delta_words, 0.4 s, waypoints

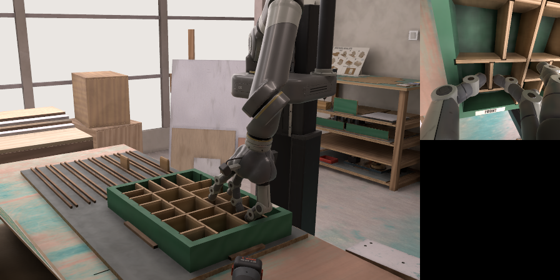R 85 429 986, -13 97 18, -57 -22 79, 13, tips 0 -19 175, 30 95 176, 0 17 177, -30 95 176. Base. Camera 502, 0 25 97, 100 0 0

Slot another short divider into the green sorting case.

R left 16 up 48 away 32 ccw 6 open 4t500498501i500522487m500502501r500524486 B500500500
